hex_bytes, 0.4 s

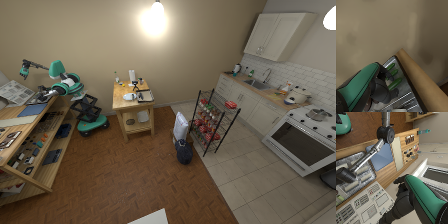R -2064 738 1605, -72 69 9, 31 44 -84, 72, tips 15 -12 123, 15 105 124, 6 43 74, -10 40 66, -21 40 59. L -2089 1137 1802, -13 99 7, 31 11 -94, 13, tips 16 -29 124, 16 -68 126, 7 -45 63, -10 -43 56, -22 -41 51. Base. Camera 1978, 3 63 77, 100 -5 0

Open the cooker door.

80080080080080080041480080080080080080080080080080080080080080080070089B4C1800800800DAF7F27F87FF80080080080080D85A80181D836809819840800800800
